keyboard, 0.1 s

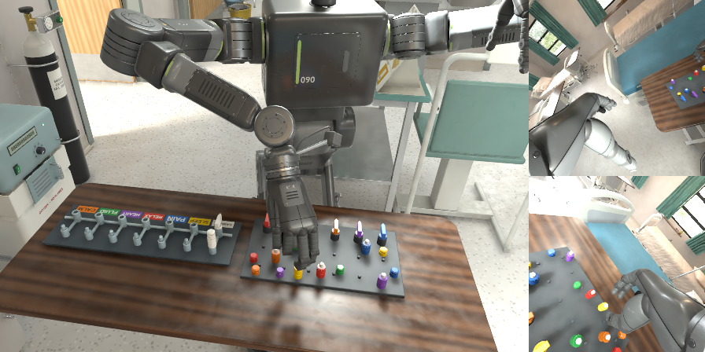R 61 533 529, 0 100 0, 27 0 -96, 32, tips 15 23 124, 24 70 125, 6 70 125, -10 40 66, -22 39 60. L 442 250 741, 0 100 0, -9 0 100, 96, tips 15 12 123, 21 -106 124, 4 -106 125, -13 -107 122, -28 -104 102. Base. Camera 1476, 0 57 82, 100 0 0

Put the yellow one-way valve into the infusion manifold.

R> f2 x1
